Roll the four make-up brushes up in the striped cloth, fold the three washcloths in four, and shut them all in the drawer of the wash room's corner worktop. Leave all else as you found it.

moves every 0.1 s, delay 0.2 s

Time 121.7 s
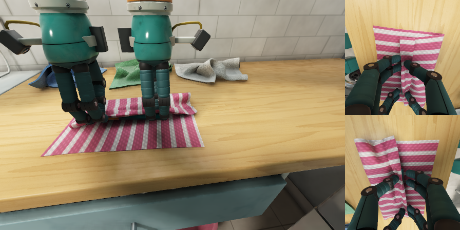C535 R497538308500600497512497401014t500484646i512515647m488515646e571481300 L470538304500600497488503599005t500512645i512489646m488490646e411458267 E489535

hold
hold
hold
R500501500502500500500t500499500i500501500m500501500 L500500499503499500500m500499500
R500501500505499501500e503495500 L500501498506499501500t500502500i500498500m500498500
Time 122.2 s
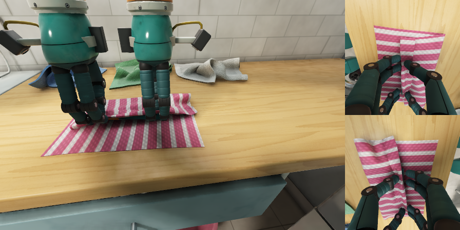C535 R497538308500600497512497401014t500484646i512515647m488515646e571481300 L470538304500600497488503599005t500512645i512489646m488490646e411458267 E489535

R501501500510498501500 L500501498510498501500t500504501i500497501m500495501
R501501500514498501500 L500501497513498502500t500505501i500496501m500495501
R500502499512498502500 L500502497512498502500i500497500m500496500
R500501499507499501500 L501501499509499501500t500502500e499495499
R500500500503500500500
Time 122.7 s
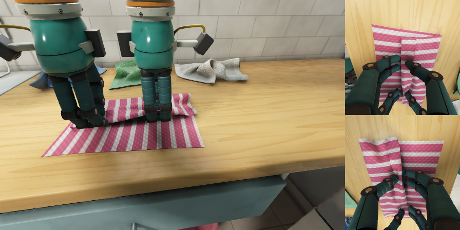C535 R497539308499599511514511402016t500483646i512516647m488516646e573479299 L470539303498599511486489598012t500515645i512486647m488487647e409456265 E489535

R500500500501500500500 Lm500499500
hold
R500500500
Rt500505500i500495500m500496500 Lt500496500i500504500m500504500
R500500499501500500500t500506500i500494500m500495500 L500500499502500500500t500495500m500505500
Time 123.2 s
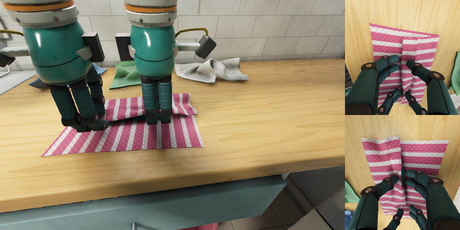C535 R497539308497598517515518403016t500483646i512516647m488516646e574479300 L470539303497598519485481597015t500517645i512484646m488484646e408454265 E489535

R500500498503500501500t500506500i500494500 L501500498503500500500t500495500i500504500
R501500497503500501500t500506500i500494500m500495500 L501500497503500500500t500495500i500505500m500505500
R501500497503500500500t500506500i500494500m500495500 L500500497503500500500t500495500m500505500
Rt500506499i500499499m500495500 L500500497503500501500t500495500i500505500m500505500
R500501497501500500500t500505499m500495500 L500500498t500495500i500505500m500505500
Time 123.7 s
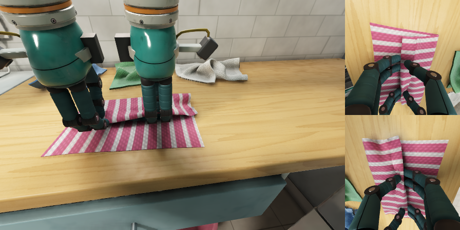C535 R497539307496598520515521403004t500489646i512510647m488511647e574479300 L471539303497597523485477596005t500511645i512489646m488489647e408454264 E489535

Rt500503499i500497499m500499500 L500499498t500495500i500505500m500505500
R501501498t500507497i500492498m500496498 L500499498499500500500t500495500i500505500m500505500
R501501498499500499500 L500498499497500499500i500505500m500505500
R501501498498500499500m500496498 L500498499496500499500t500494497i500505498m500505498
R500501499498500500500 Lt500483491i500513493m500513493
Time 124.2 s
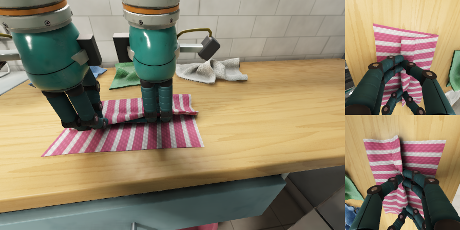C535 R497539306496597523515523404000t500493646i512509647m488508647e574479300 L471539302496597525485475596000t500505646i512495647m488495647e408454264 E489535

L501500500499500500500t500475484i500520489m500520488
Rt500507497i500494498m500496498 Lt500474483i500521488m500521488
Rt500506498i500495498 Li500520489
Lt500477485
hold
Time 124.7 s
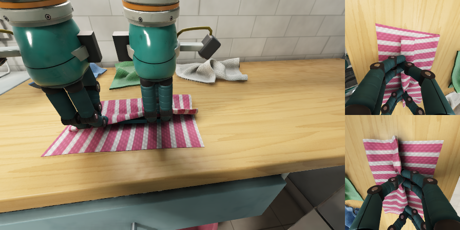C535 R497538306496598521515521403000t500494645i512507647m488507646e574479300 L471538301497598521485479597000t500501644i512498646m488498646e408454264 E489535

Rt500506497
Rt500507496i500494497m500495498
Rt500508496i500493497
Rt500506498i500495498m500496499
Li500518490
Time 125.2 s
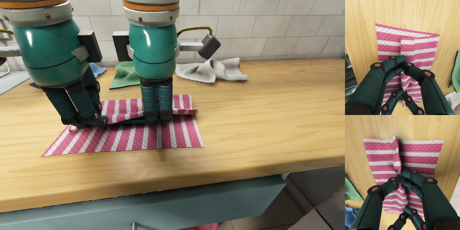C535 R497538306496598521515521403000t500494645i512507647m488507646e574479300 L471538301497598521485479597000t500500644i512499646m488499646e408454264 E489535

L500499500t500487491i500510494m500510494
Rt500506497i500494498m500496498 Lt500505499i500494499m500495499
Rt500507497m500495498 Lt500518501i500484500m500484500
Rt500508496i500492497m500494497 Lt500518502i500484501m500484501
Rt500506497i500494497m500496498 Lt500515502
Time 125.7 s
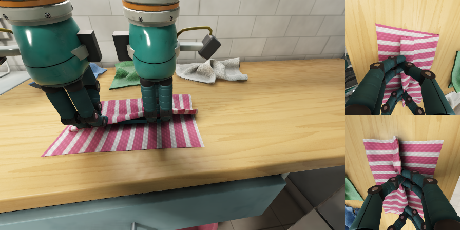C535 R497538306496598521515521403000t500494646i512507647m488507647e574479300 L471538301497598521485479597000t500502644i512497646m488497646e408454264 E489535

Ri500495498
Lm500497500
R500501500
R500499500 L500499500
R500498500
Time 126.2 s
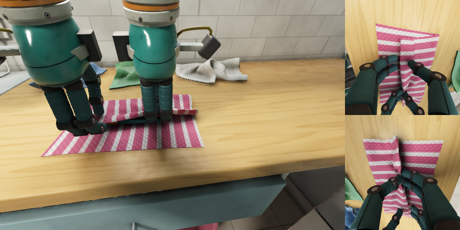C535 R497538306496598521515521403000t500494645i512507647m488506646e574479300 L471538301497598521485479597022t500520646i512482646m488482647e408454264 E489535

R500497500i500494497 L500498500
R500495501t500507497i500493497m500495498 L500498501
R500495501t500508496m500494498 L500499502
R500495501t500509496i500492497 L501501502501499500500
R500496500t500510495m500493497 L501502502
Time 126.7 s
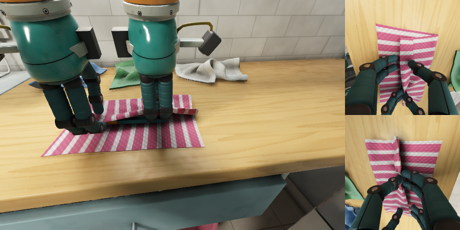C535 R497537306497598521515521403000t500494645i512506647m488506646e574478300 L471537301497598521485479597022t500520646i512481647m488481646e408453264 E489535

R500497500t500511495i500491496 L501502502
R500498500i500490496m500492497 L501503502
Rt500512494m500491496 L501503501
Rt500513494i500489495 L500504500
Rt500514493m500490496 L500504500
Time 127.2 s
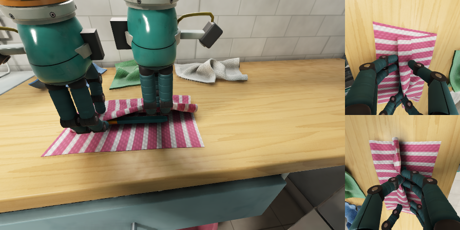C535 R497535306497598521515521403000t500494645i512506647m488506646e574477300 L471538302497598522484478596022t500520646i512481647m488481646e408454265 E489535

Rt500515492i500488494m500490495 L500503500
Ri500487494m500489495
Rt500516491m500488494 L500501500
Rt500517491i500486493
Rt500518490m500487494
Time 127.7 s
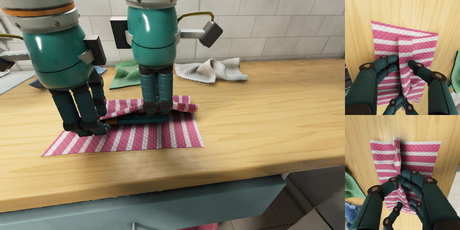C535 R497535306497598521515521403000t500495645i512506647m488506646e574477300 L471539302497598522484478596022t500520645i512481647m488481646e408455265 E489535

Ri500485493
Rt500519489i500484492m500486493 L500500500501500500500t500496500i500504500m500504500
Rt500520489m500485493 L500500499503500500500t500495500i500505500
Rt500520488i500483491m500485492 L500500498504501501500t500495500i500505500m500504500
Rt500521488m500484492 L501500497504501501500t500495500i500505500m500505500
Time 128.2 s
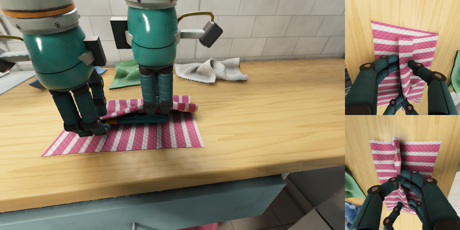C535 R497535306497598521515521403000t500495645i512506647m488506646e574477300 L471540303497597523484477596019t500519646i512483647m488482646e408455265 E489535

Rt500522487i500482491 L501500497504500501500t500495500i500505500
Ri500481490m500483491 L500501497505500501500t500495500i500505500m500505500
Rt500523486 L500501496505500501500t500495500i500505500m500505500e501497500
Rt500524485i500480489m500482490 L500501496505500501500t500495500i500505500m500505500
Rm500481490 L500501497506500501500t500494500i500505500m500505500
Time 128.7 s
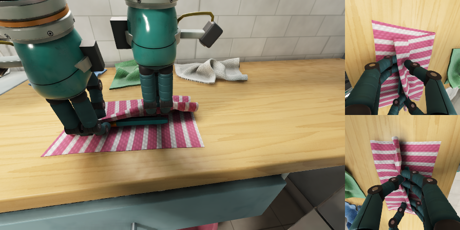C535 R497535306497598521515521403000t500495645i512506647m488506646e574477300 L472540301495595532486468594005t500512646i512490647m488489647e408455265 E489535

L500502497507500501500t500494500i500505500m500505500
L500502496507500501500t500499499i500506500m500505500
L500502495508500501500i500501499m500505500
L500502496510500502500t500496498i500503498m500501499
L500501498t500490497i500506497m500504498
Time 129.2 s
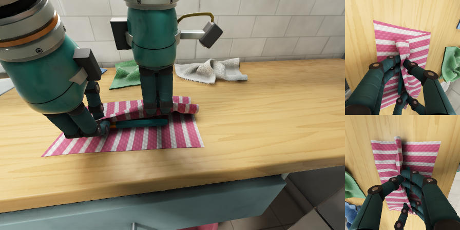C535 R497535306497598521515521403000t500495645i512506647m488506646e574477300 L472539300493590544486456589000t500510647i512495648m488495647e408455265 E489535

Lt500489496
Lt500491497m500504498
L500501500500500500500
hold
hold
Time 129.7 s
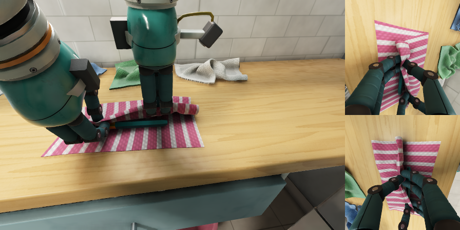C535 R497535306497598521515521403000t500495645i512506647m488506646e574477300 L472539299492586550487449585000t500508646i512495647m488495647e409457266 E489535

hold
Lt500491496i500507497m500506497
L500500500t500490495i500508496
L500500501499500500500t500489495i500509496m500507497
L500499501497500499500t500488495
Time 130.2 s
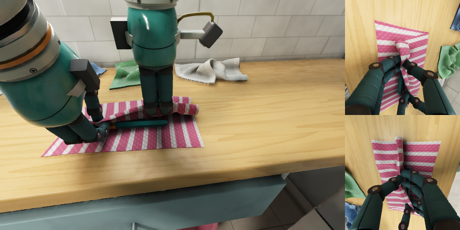C535 R497535306497598521515521403000t500495645i512506647m488506646e574477300 L472539299492586550487449585000t500508646i512495647m488495647e409457266 E489535

L500497501496500499500t500488494i500510496m500508496
L499496502495500499500t500487494m500509496
L499496502493500499500t500486493i500511495
L500495502492500499500i500512495m500510496e500490499
L500495502492500499500t500485492i500512494m500511495e501490499
